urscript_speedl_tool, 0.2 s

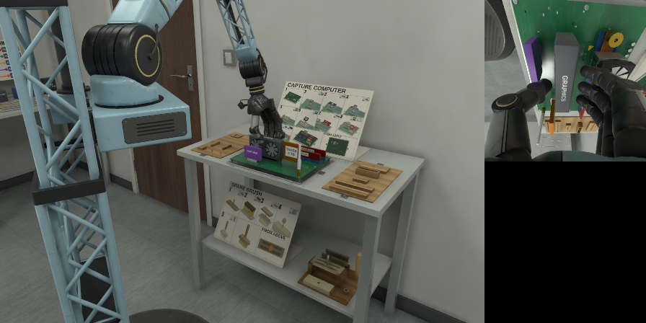R 87 466 1391, 19 98 -9, 61 -5 79, 46, tips 0 -36 176, 30 34 178, 0 33 178, -30 33 178. Base. Camera 570, -1 38 93, 100 2 0

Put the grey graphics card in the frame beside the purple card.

speedl(in_tool([-0.008, 0.001, -0.031, 0.00, 0.00, -0.02]), a=5)
rq_move(177)
set_thumb([0.000, -0.010, -0.002])
set_index([0.000, 0.008, -0.003])
set_middle([0.000, 0.008, 0.001])
set_ring([0.000, 0.008, 0.001])
set_base([0.000, 0.000, 0.00])
